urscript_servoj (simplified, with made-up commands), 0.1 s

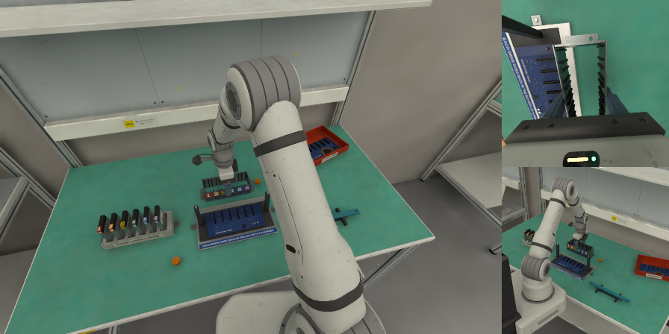R joints -23 41 103 0 36 -79, 556 209 92, 0 0 -100, 98 19 0, 67. Torso joints 565. Base. Camera 3 146 775, 68 -4 -73, -5 -100 0
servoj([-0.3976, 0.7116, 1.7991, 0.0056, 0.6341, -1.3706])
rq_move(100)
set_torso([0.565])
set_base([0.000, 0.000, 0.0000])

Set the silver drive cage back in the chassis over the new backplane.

servoj([-0.4105, 0.6368, 1.9710, 0.0073, 0.5405, -1.3595])
rq_move(123)
